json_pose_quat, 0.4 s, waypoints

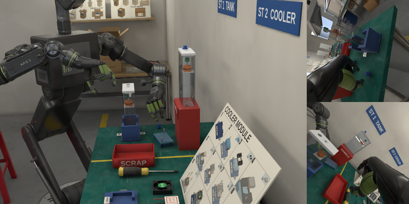R 522 -150 1046, 41 14 -90, 54 76 36, 36, tips 15 11 124, 15 82 126, 7 43 74, -10 40 66, -21 39 60. L 496 151 836, 39 7 -92, -20 98 -1, 16, tips 15 -26 125, 15 -69 126, 6 -44 74, -10 -40 66, -22 -39 59. Base. Camera 1565 -891 1389, -69 65 -31, 69 72 -3
{"right": {"position": [0.522, -0.150, 1.046], "rotation": [0.178, 0.318, 0.921, 0.135], "gripper": 0.036, "thumb": [0.015, 0.011, 0.124], "index": [0.015, 0.082, 0.126], "middle": [0.007, 0.043, 0.074], "ring": [-0.010, 0.040, 0.066], "little": [-0.021, 0.039, 0.060]}, "left": {"position": [0.496, 0.151, 0.836], "rotation": [0.200, -0.099, 0.975, 0.015], "gripper": 0.016, "thumb": [0.015, -0.026, 0.125], "index": [0.015, -0.069, 0.126], "middle": [0.006, -0.044, 0.074], "ring": [-0.010, -0.040, 0.066], "little": [-0.022, -0.039, 0.059]}, "base": [0.000, 0.000, 0.000]}

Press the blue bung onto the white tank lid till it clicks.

{"right": {"gripper": 0.037, "thumb": [0.015, 0.011, 0.125], "ring": [-0.010, 0.040, 0.065]}, "left": {"position": [0.494, 0.150, 0.802], "middle": [0.006, -0.044, 0.075], "little": [-0.021, -0.039, 0.059]}}
